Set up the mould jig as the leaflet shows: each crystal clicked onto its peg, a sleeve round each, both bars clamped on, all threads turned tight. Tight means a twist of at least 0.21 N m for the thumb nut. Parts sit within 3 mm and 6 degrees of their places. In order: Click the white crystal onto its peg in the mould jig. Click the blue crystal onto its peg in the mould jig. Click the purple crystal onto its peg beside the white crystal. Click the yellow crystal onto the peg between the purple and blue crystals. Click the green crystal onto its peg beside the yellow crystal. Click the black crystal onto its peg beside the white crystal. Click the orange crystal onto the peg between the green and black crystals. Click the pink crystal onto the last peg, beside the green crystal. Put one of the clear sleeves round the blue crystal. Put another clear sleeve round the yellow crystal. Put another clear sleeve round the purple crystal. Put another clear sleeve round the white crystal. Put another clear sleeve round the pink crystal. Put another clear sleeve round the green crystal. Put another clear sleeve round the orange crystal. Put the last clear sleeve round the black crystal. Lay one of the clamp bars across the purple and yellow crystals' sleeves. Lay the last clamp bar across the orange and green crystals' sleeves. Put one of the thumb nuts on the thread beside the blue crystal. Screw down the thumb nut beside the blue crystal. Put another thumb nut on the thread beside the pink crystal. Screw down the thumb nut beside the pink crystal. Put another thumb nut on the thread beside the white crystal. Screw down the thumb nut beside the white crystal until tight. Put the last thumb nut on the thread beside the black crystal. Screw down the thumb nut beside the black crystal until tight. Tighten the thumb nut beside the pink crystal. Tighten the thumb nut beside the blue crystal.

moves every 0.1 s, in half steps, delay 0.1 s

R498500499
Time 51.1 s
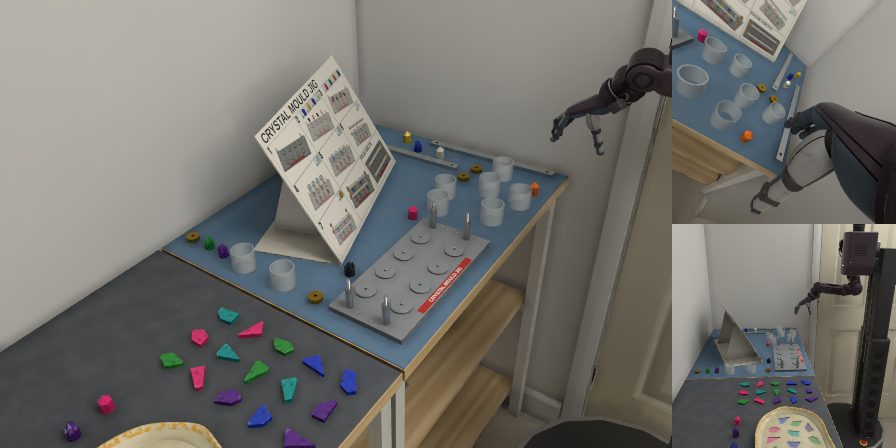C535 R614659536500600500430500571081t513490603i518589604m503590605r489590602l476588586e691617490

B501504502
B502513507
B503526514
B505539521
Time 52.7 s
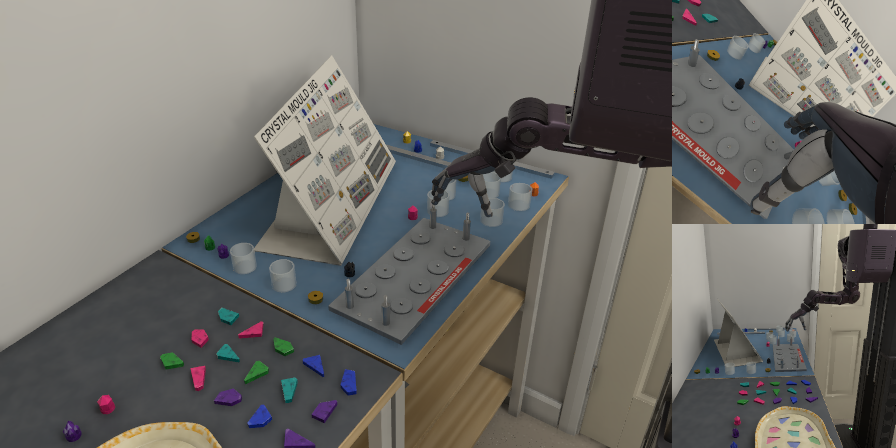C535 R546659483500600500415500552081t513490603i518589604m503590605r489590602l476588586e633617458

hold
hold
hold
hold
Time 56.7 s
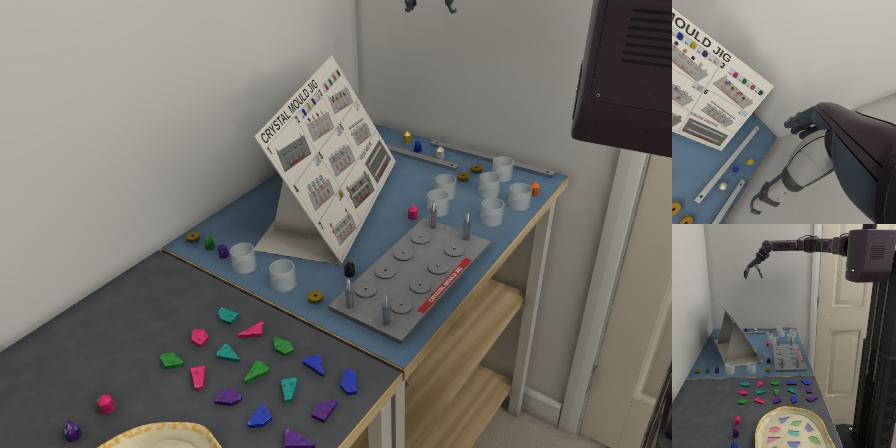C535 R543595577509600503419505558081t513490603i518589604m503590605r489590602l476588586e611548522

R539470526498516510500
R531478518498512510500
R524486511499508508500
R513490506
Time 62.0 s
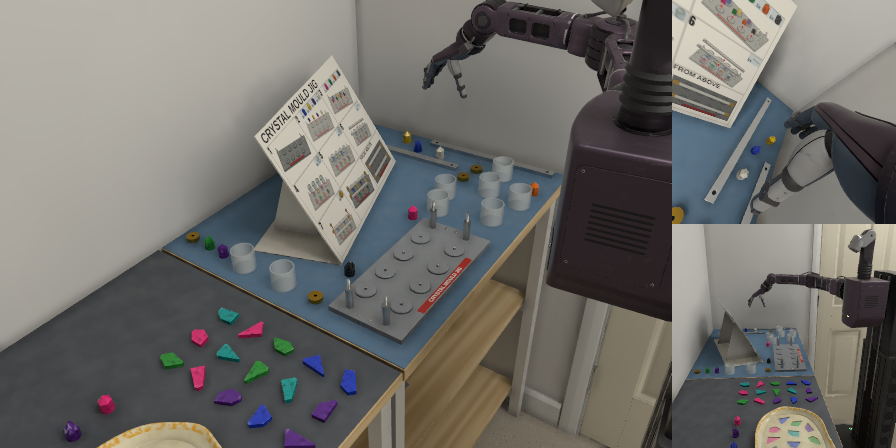C535 R552645583500600500426500567081t513490603i518589604m503590605r489590602l476588586e617603520

R499528497e501530498
R500528496e501530498
R500530496e501530498
R499526497e501530498
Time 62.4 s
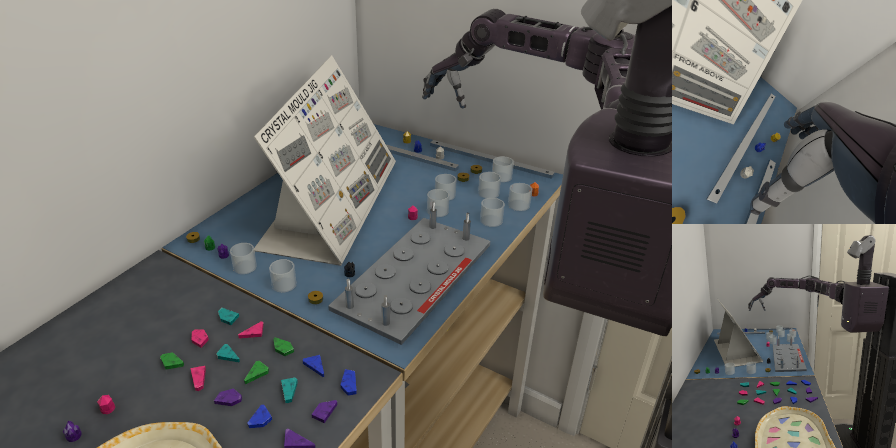C535 R552651582500600500426500567081t513490603i518589604m503590605r489590602l476588586e617609520

R499528497e498530499
R499530497e499532497
R499532497e501534498
R501530498e500534500
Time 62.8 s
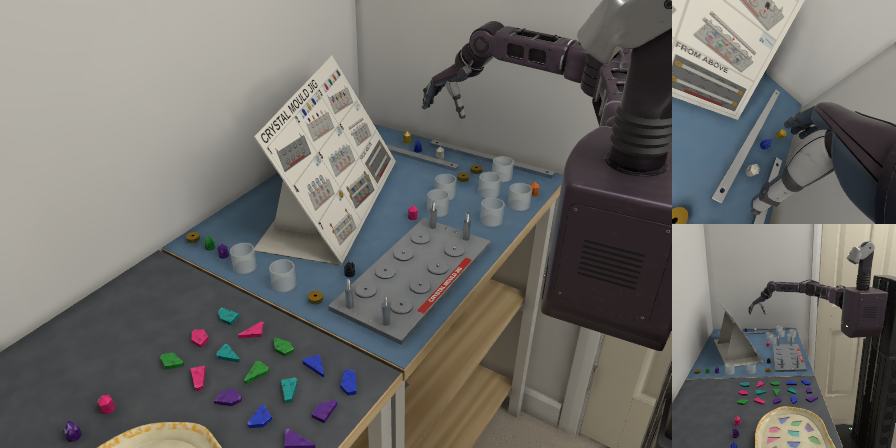C535 R552658582500600500426500567081t513490603i518589604m503590605r489590602l476588586e617616520

R501524498e501532498
R499518497e500528500
R499508497e498516499
hold
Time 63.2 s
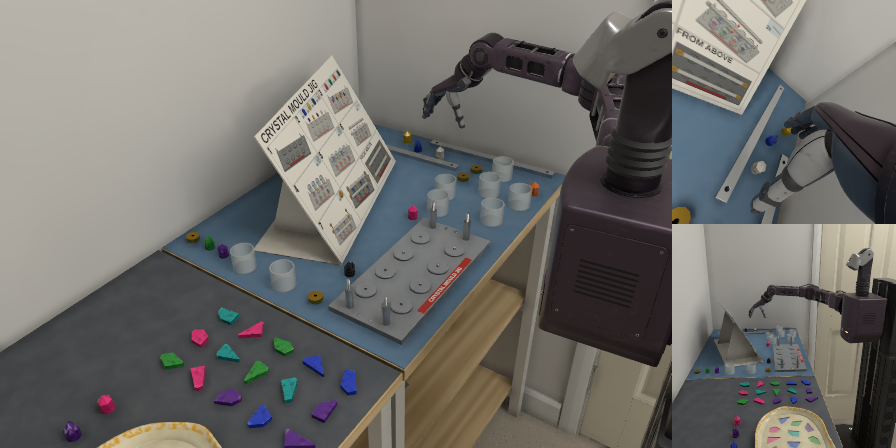C535 R552663582500600500426500567081t513490603i518589604m503590605r489590602l476588586e617622520

hold
hold
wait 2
Ri499500500m500493500r500498500
Ri497500500m500474495r500479500l501492504
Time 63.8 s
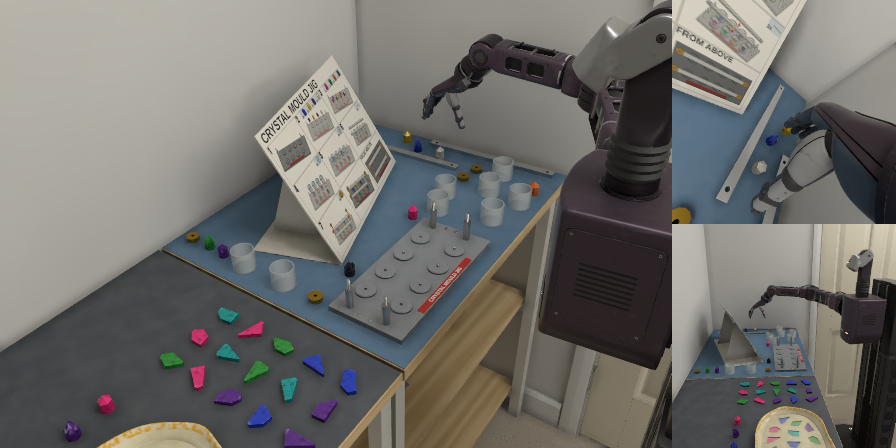C535 R552664582500600500426500567081t513490603i518589604m503590605r489590602l476588586e617623520

Ri496500500m501455478r501453487l503466504
Ri496500500m502456461r502449465l506447487
Rm501473463r502466454l505455465
Rm500490478r501489468l503477463
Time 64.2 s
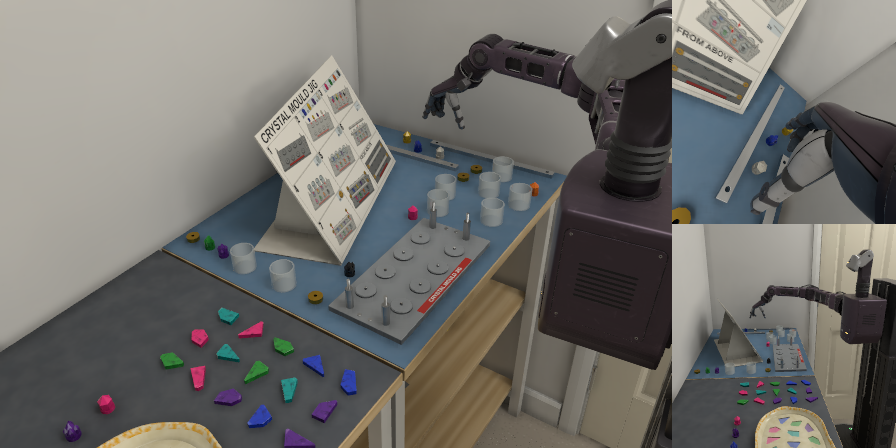C535 R552664582500600500426500567065t513490603i514589604m504546586r490546590l479555590e617623520

Rm501498492r501499485l500497477
Rl500501491
R501500503t500506501i500493501r500499497l500500495
R502506521502498501500t500511501i500488501m500500499
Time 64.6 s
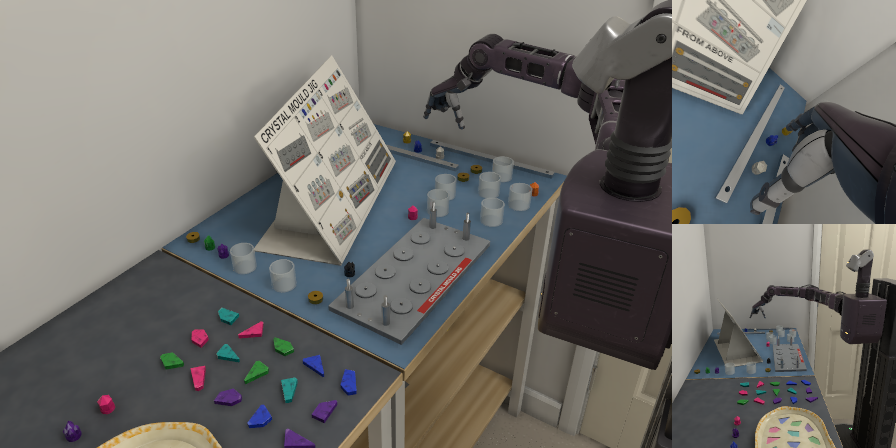C535 R552664582500600500426500567060t513489603i513588604m505537563r492534557l482533553e617623520

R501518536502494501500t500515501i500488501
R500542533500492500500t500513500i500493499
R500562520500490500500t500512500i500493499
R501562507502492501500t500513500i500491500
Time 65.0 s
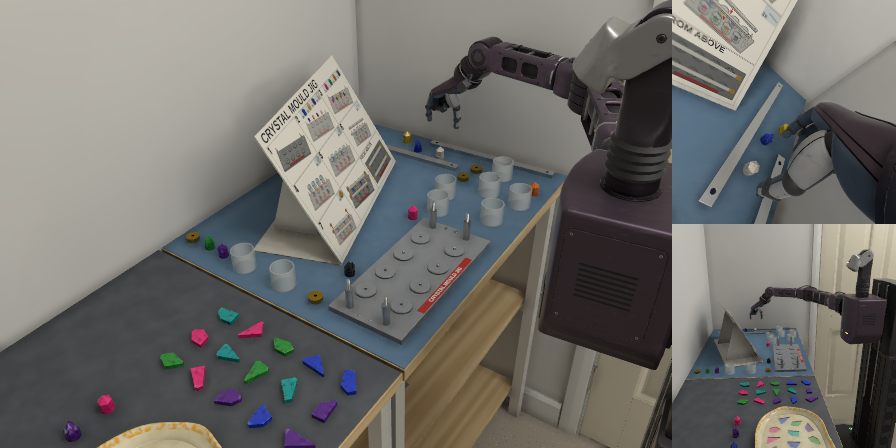C535 R552668588500600500424500565039t513504605i513574606m505537562r492533555l482532550e612624522

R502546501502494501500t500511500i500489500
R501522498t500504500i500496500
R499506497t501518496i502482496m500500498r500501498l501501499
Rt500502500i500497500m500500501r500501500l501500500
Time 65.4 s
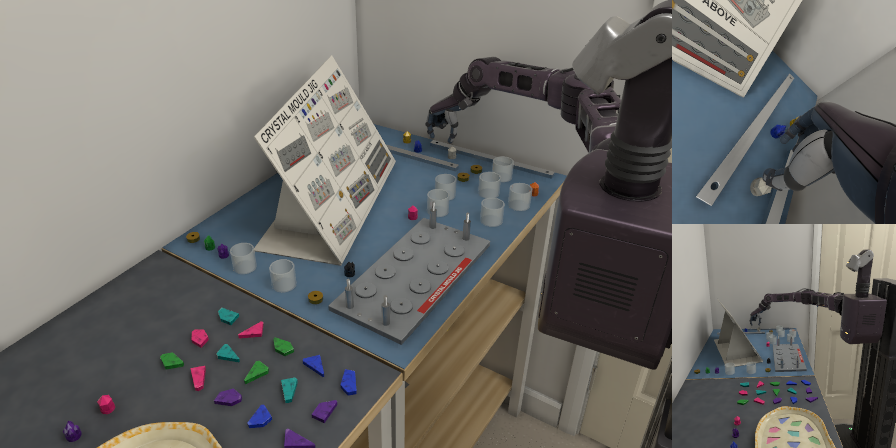C535 R553678590500600500421500561022t513516605i513564606m505537562r492533555l482532550e609628522

Rt501511498i501486497m500500499r500500499
R503498497500502500500t499494501i498505501m500500501r500500501l500500501
R518498495500510500500i499504501
R532496492500520500500r500500501
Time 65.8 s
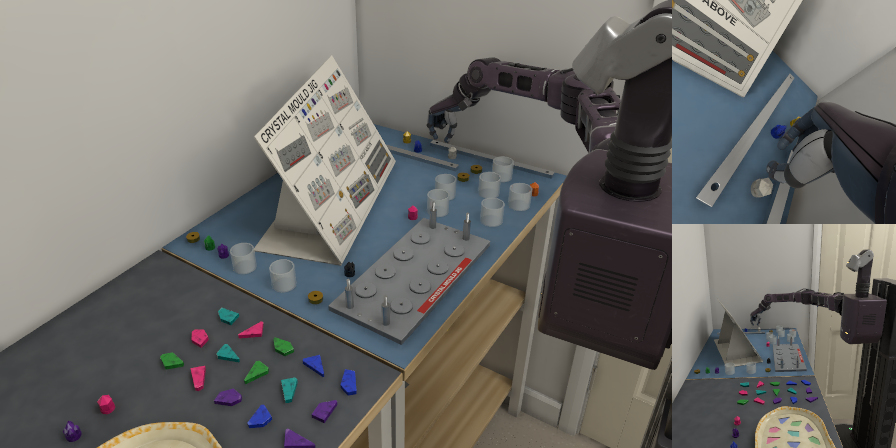C535 R553678590500600500421500561008t513525603i514553604m505536562r492534555l482533550e609628522

R538496493500522500500t500497501
R531496494500518500500
R517498497500510500500
hold
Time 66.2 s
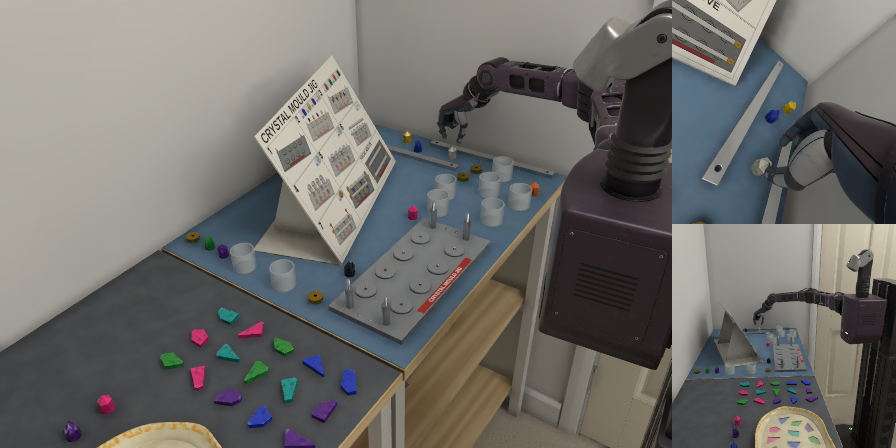C535 R559678589500600500430500572018t513518604i513560606m505537562r492534555l482533550e617627520

hold
R499502497
R499512497
R498524499
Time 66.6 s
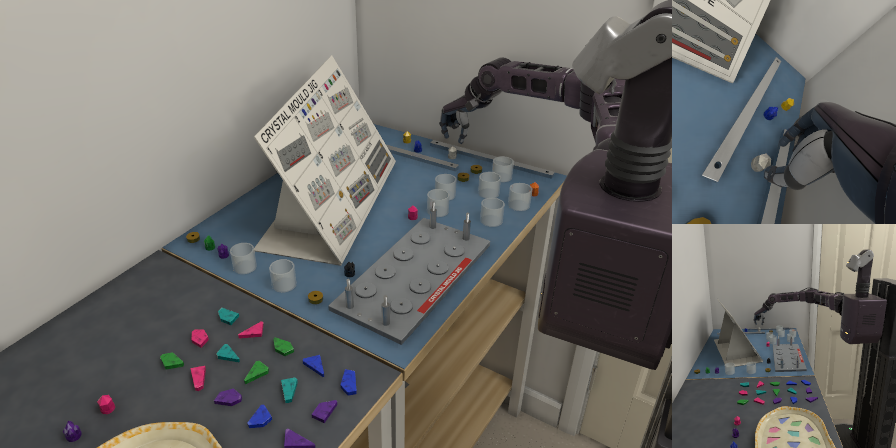C535 R560678589500600500431500573018t513518605i513560606m505537562r492534555l482533550e617627520

R498534499
R498538499
R499536497
R501528498
